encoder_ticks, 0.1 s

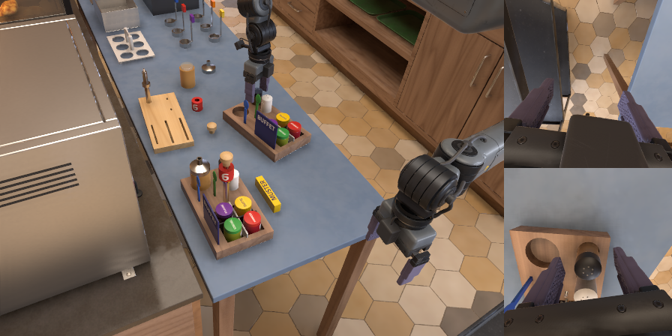R joints 53 74 -116 107 -31 -24 -11, 224 -414 74, 0 0 -100, -84 -54 0, 69. L joints -29 -5 10 129 4 -99 -15, 255 298 179, 0 0 -100, 0 -100 0, 94. Torso joints 629. Base. Camera 698 591 851, -30 -64 -71, -92 38 5
2651,2890,730,3264,1697,1774,1923,69,1715,1988,2167,3514,2088,920,1875,94,629,0,0,2048

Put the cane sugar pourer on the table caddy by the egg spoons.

2654,2896,732,3270,1693,1773,1923,69,1715,1988,2166,3513,2088,921,1876,94,629,0,0,2048
